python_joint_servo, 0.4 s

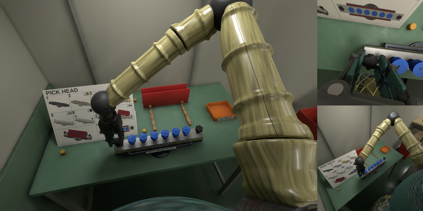R joints 117 23 53 123 99 56 109, 564 -2 976, 0 0 -100, -35 -94 0, 34. Torso joints 724. Base. Head -22 44. Camera 126 -32 1576, 67 -27 -70, -38 -93 0
arm.servo_j([2.035, 0.410, 0.921, 2.143, 1.724, 0.980, 1.903])
arm.gripper.move(0.034)
torso.move(0.724)
base.move(0.000, 0.000, 0.000)
head.move(-0.384, 0.768)

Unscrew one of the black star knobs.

arm.servo_j([1.998, 0.433, 0.964, 2.140, 1.705, 1.027, 1.073])
arm.gripper.move(0.025)
torso.move(0.723)
